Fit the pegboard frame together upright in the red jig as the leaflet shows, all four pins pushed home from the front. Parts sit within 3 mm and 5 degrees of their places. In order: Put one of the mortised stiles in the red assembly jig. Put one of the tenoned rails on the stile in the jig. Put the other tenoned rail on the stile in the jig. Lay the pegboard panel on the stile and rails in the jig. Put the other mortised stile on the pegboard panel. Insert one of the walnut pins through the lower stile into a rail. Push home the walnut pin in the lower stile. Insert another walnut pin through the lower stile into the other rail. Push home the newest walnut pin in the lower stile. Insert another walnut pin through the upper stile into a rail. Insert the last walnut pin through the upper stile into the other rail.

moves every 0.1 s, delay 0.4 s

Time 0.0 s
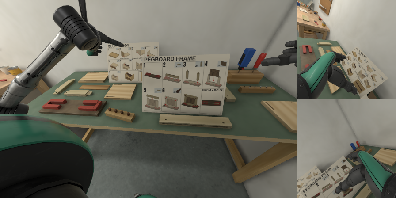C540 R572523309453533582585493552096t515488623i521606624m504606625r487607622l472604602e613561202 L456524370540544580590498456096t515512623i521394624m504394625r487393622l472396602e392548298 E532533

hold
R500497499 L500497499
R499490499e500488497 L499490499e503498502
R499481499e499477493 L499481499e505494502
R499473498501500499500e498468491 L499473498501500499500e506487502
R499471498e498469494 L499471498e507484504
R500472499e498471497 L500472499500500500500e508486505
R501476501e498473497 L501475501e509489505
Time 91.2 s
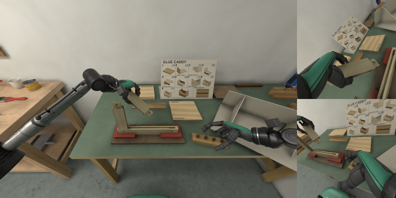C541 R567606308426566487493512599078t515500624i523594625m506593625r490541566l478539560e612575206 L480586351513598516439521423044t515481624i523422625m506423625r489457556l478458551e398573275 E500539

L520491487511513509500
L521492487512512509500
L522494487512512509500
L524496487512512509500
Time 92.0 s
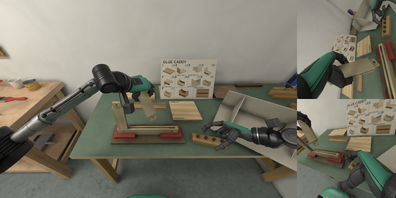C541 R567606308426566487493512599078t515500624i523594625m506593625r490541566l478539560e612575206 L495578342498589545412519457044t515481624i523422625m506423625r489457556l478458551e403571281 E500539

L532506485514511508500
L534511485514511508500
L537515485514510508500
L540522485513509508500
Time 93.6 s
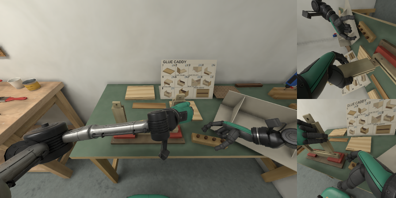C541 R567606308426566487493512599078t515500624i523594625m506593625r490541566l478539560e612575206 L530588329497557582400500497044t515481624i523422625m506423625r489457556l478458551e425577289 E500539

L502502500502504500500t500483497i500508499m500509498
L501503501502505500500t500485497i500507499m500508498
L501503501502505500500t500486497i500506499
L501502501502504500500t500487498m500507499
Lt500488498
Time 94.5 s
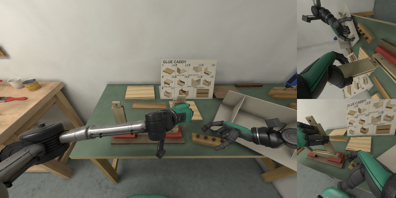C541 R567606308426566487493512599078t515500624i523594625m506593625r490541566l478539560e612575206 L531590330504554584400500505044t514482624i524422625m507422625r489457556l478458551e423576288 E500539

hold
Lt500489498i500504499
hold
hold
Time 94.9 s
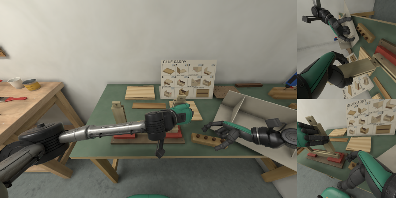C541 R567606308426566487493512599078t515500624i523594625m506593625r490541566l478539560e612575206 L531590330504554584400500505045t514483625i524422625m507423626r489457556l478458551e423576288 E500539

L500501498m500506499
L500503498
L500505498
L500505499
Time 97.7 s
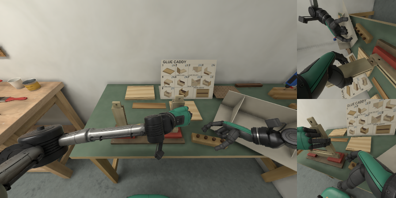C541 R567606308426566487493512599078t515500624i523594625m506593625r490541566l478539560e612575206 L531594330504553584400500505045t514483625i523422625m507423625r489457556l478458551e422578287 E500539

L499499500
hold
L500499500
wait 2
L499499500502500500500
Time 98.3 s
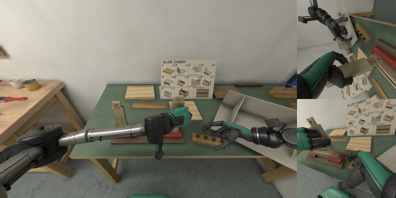C541 R567606308426566487493512599078t515500624i523594625m506593625r490541566l478539560e612575206 L531594330504554584400500505045t514483625i523422625m507423625r489457556l478458551e422578287 E500539

L497499500504500500500
L497501499
L499504499
L500506499
L500507500
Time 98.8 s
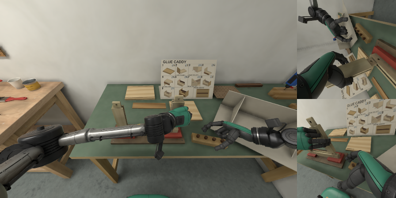C541 R567606308426566487493512599078t515500624i523594625m506593625r490541566l478539560e612575206 L531594330504552585400499505045t515483625i523422625m507423625r489457556l478458551e421578287 E500539

L500504500
hold
L500500500
hold
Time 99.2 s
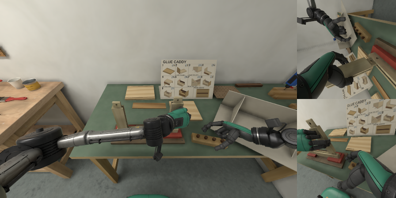C541 R567606308426566487493512599078t515500624i523594625m506593625r490541566l478539560e612575206 L530596330504551586400499505045t515483625i523422625m507423625r489457556l478458551e421579286 E500539

hold
L500503500
L500506500
L501508500500500501500
L502509500500500502500
L503509499500499502500
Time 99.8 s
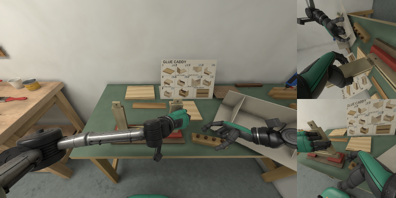C541 R567606308426566487493512599078t515500624i523594625m506593625r490541566l478539560e612575206 L530597330504551586400499505045t515483625i523422625m507423625r489457556l478458551e421580285 E500539

L503509499501499502500
hold
hold
hold
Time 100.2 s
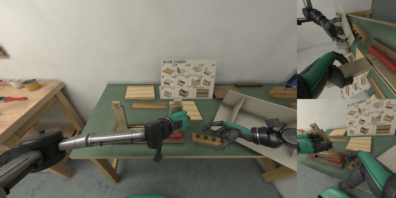C541 R567606308426566487493512599078t515500624i523594625m506593625r490541566l478539560e612575206 L530600330503551586400497505045t515483625i523422625m507423625r489457556l478458551e422581285 E500539

L500501500
Lt501492499i500503500m499504499
Lt500497500i500501500m500501500
Lt500501500i500499500m500499500
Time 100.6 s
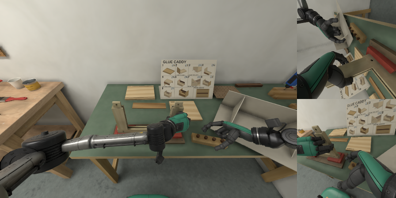C541 R567606308426566487493512599078t515500624i523594625m506593625r490541566l478539560e612575206 L531602330501550587400496504045t514483625i523422625m507423625r489457556l478458551e423582285 E500539

Lt500501500i500499500
Lt501502500i500498500m500498500
Lt501502500i500497500m500497500
Lt501506500i500494500m500494500r500501501l500501501
Lt500510500i500491500m500491500r500501502
Li500494500r500502506l501502505
Lt500505500r500501504l501501503
Li501500500r500501506l501501506
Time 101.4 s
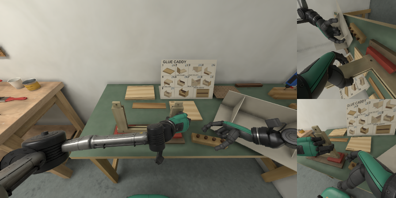C541 R567606308426566487493512599078t515500624i523594625m506593625r490541566l478539560e612575206 L531602330501550586400496504054t515487625i523418625m506419625r489457556l478458551e423582284 E500539

Lr500501505
Ll501501504
hold
Lr500500501
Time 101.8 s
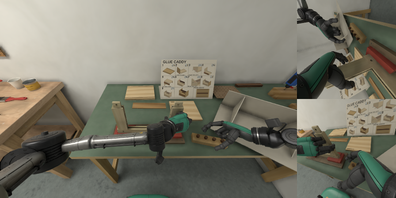C541 R567606308426566487493512599078t515500624i523594625m506593625r490541566l478539560e612575206 L531602330501550586400496504068t515495625i523412626m506412625r490459561l478460556e423582285 E500539

R500499501t500504500i500495500m500497500 L500499498t500499500i500502500m500503500
R499495506t500509500i500490500m500492500 L500494486t500494500i500508500m500508500
R499491511501500500500t500513500i500486500m500488500 L500488472t500490500i500512500m500512500
R498489514502501500500t500512500i500487500m500488500 L499481465499500500500t500490500i500512500m500512500
R498489514502501500500t500511500i500487500m500488500 L499474467497499499500t500491500i500512500m500512500e505499503
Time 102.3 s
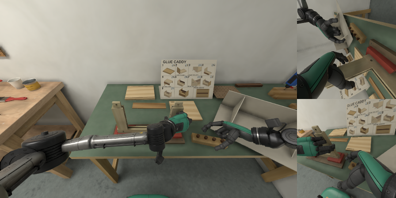C541 R567606308426566487493512599077t515501624i523593625m506593625r490541566l478539560e612575206 L531602329501550586400496504068t515495625i524412626m506412625r490460566l479461559e423582284 E500539

R498489514t500510500i500489500m500488500 L498462480493497497500t500491500i500506500m500505500e509493509
R499488515502500500500t500509500i500496500m500495500 L497450494490494494500t500498500i500501500m500501500e512488513
R498488515t500502500i500496500m500495500 L495445504487493493500t500496499i499504499m500504499r500500499l500500499
R498489514502501500500t500503500m500497500 L493446506485493492500i500502500m500502500r500500501l500499500
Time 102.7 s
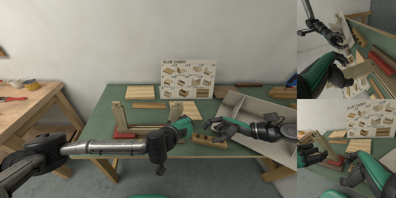C541 R567602313426566488494510599047t515515624i523576625m506578625r490541566l478539560e614574211 L531595317502552586400497504043t515484625i524427626m506427625r490460566l479461560e424583284 E500539

R498489514i500499500m500498499 L491451506485492491500m500501500r500500501
R498488514502501500500t501516497i499494499m500493498r500500498l501501498 L490456506485492491500t501494499i500502499m500502499r500500499l500500499
R498487514t500501500i500501500m500499500r500499500l501500500 L489462506485492491500t500501500i500499500m500501500r501500500l500501500
R499488513502501500500t501511497i500494499m500494499r500500498l500500499 L488466507485492491500t500497500i500501500m500502500r500500499
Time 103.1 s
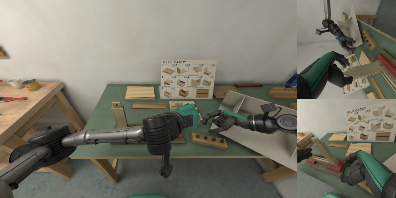C541 R566598319426566490494508599032t515522624i523569625m506570625r490541566l478539560e617572216 L529575316500565576400506495032t515479624i524431625m506431625r490460565l479461559e428578289 E500539

R499488514t499494501i501502501m500503501r500500501l500500501 L487470506485492491500t500494499i499503499m500503499r500500497l501499498
R498488514502501500500 L485473506484492491500t500500501i500499500m500499500r500500501l501500500e500488507
R498487514r500500501e506489513 L484476505484492491500t500501501r500500501e493485507
R498488513502500500500 L482478506485492491500r500500502l500500502e492488505
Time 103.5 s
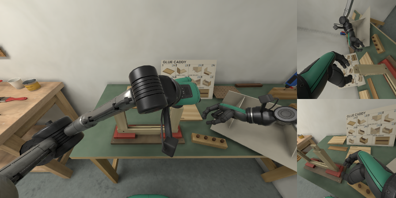C541 R565593325426567492495506600022t516530623i523567625m506566624r490540566l479539559e619570222 L524560318503580560403517482030t515477624i524431625m506432625r490460566l478461559e433574292 E500539

R498488513502501500500 L480482505485492491500
R498488513502501500500 L479486505485492491500
R498487513502501499500 L478488504485492491500
R498487513 L477491503485492491500
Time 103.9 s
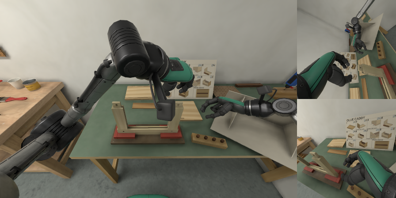C541 R565588330426567494495504600028t515526624i524568626m506569625r490540566l479539560e621567227 L518550319508591542409523467029t515475625i524431625m506431625r490460566l479461559e432569295 E500539

R498487513502501500500 L475495502485492491500
R498486513 L473498501486492491500
R498486513503501500500 L471501500486491491500
R498486513e501494511 L470503498486491491500e479512486
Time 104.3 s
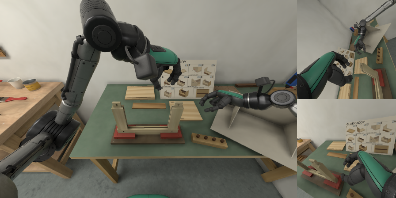C541 R564583336426567496496501600028t515525624i524568626m506569625r490540566l479539560e622563232 L510545320517596523416526452029t515475625i524431625m506431625r490460566l479461560e429571294 E500539

R497487512503501500500 L469507497486491490500e471511482
R497486512 L467510496486491490500e471514477
R497486511502501500500 L465514494486490491500e477520472
R498485511503501500500 L463517492486490491500
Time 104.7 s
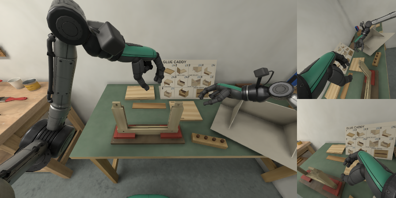C541 R563578341426567499497498600028t515525624i524568626m506569625r490540566l479539560e622562237 L499545320528596506427526437029t515475625i524431625m506431625r490460566l479461560e423576289 E500539

R498486511503501500500 L462522490486490491500
R497485510503501500500 L460525488487490491500
R496484510503501500500 L458528486487489491500e488528447
R496484509503501500500 L457531483487489491500e494528442
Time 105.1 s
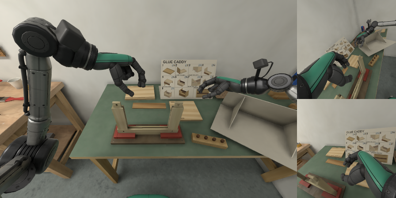C541 R562572346426567502498495600028t515525624i524568626m506569625r490540566l479539560e622561241 L485550317542591493440522423029t515475625i524431625m506431625r490460566l479461560e413584277 E500539

R497484508504502500500 L457534481488489492500e500526438
R497484506504502500500 L459535480489490493500e506522437
R497483505504502500500 L460536478490490494500e512517439
R497482503504502499500 L461536477491490495500e517513441
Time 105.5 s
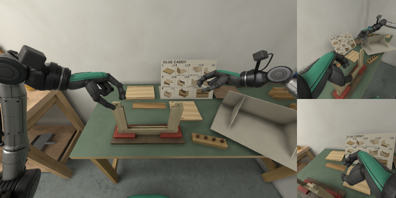C541 R561566350426567505499491600028t515525624i524568626m506569625r490540566l479539560e621562246 L469561311555582485455514412029t515475625i524431625m506431625r490460566l479461560e407595256 E500539

R496482501505502500500 L462537477492490496500e519508442
R496481499506502500500 L464538476493491496500e512498440
R496483496505502500500 L465539475493492497500e513494443
R496484493505502500500 L466540475493492497500e519494452
